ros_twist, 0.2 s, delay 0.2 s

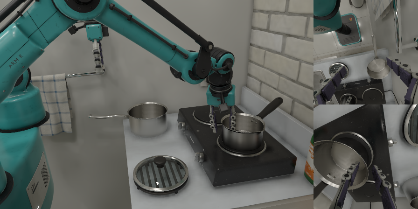R 698 77 127, 18 19 -97, -86 50 -6, 42. L 301 310 314, 0 0 -100, 0 100 0, 116. Camera 370 -642 550, 13 91 -39, 98 -17 -6

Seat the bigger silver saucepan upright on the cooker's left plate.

right_twist: {linear: {x: -0.036, y: -0.072, z: 0.168}, angular: {x: 0.00, y: 0.00, z: 0.00}}
right_gripper: {position: 0.042}
left_twist: {linear: {x: 0.150, y: -0.023, z: -0.132}, angular: {x: 0.06, y: 0.05, z: -0.15}}
left_gripper: {position: 0.059}
